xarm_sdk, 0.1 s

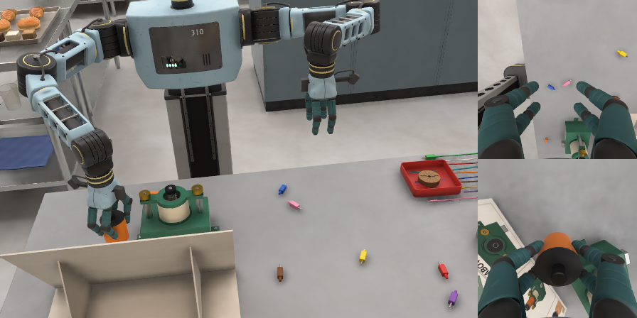R 570 -201 97, 1 0 -100, -91 41 0, 38, tips 19 -26 130, 19 28 131, -19 28 131, -19 -27 131. L 414 325 236, 0 0 -100, 100 0 0, 54, tips 19 35 131, 19 -35 131, -19 -35 131, -19 34 131. Base. Camera 1477 76 885, -82 3 -57, 8 99 -6
right.set_servo_cartesian([570.3, -201.0, 97.3, -179.8, 0.4, -114.0])
right.set_gripper_position(289)
right.move_thumb(19.2, -26.4, 129.9)
right.move_index(18.6, 27.8, 130.8)
right.move_middle(-18.6, 28.1, 130.8)
right.move_ring(-18.6, -27.1, 130.6)
left.set_servo_cartesian([413.7, 325.4, 236.0, -179.9, 0.1, 90.0])
left.set_gripper_position(412)
left.move_thumb(19.0, 35.3, 131.0)
left.move_index(18.6, -35.0, 130.6)
left.move_middle(-18.6, -34.9, 131.3)
left.move_ring(-18.6, 34.5, 130.7)
base.move(0.0, 0.0, 0.0)

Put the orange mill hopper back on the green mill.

right.set_servo_cartesian([564.1, -185.4, 162.2, -179.9, 0.1, -111.2])
right.set_gripper_position(177)
right.move_thumb(18.5, -2.3, 120.9)
right.move_index(18.6, -11.1, 112.0)
right.move_middle(-18.6, -10.6, 113.1)
right.move_ring(-18.6, 10.4, 113.2)
left.set_servo_cartesian([413.5, 325.7, 236.0, -179.9, 0.1, 90.0])
left.set_gripper_position(414)
left.move_thumb(19.0, 34.8, 131.1)
left.move_index(18.6, -35.1, 130.5)
left.move_middle(-18.6, -34.9, 131.4)
left.move_ring(-18.6, 34.6, 130.7)
base.move(-0.1, 0.0, 0.0)
